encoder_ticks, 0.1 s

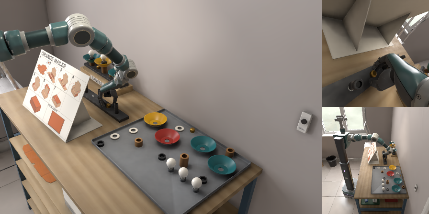R joints 23 102 -95 62 5 70 37, 155 -635 38, 0 1 -100, 59 80 1, 29, tips 15 24 124, 24 69 126, 7 69 126, -10 40 65, -22 39 59. Torso joints 788. Base. Camera -1071 -281 787, 76 -40 -52, -45 -89 3
2313,3213,964,2755,2105,2839,2470,29,15,24,124,24,69,126,7,69,126,-10,40,65,-22,39,59,788,0,0,2048

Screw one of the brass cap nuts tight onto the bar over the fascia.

2307,3162,1068,2679,1874,2969,2356,29,15,25,124,24,69,126,6,69,126,-10,40,66,-21,39,59,788,0,0,2048
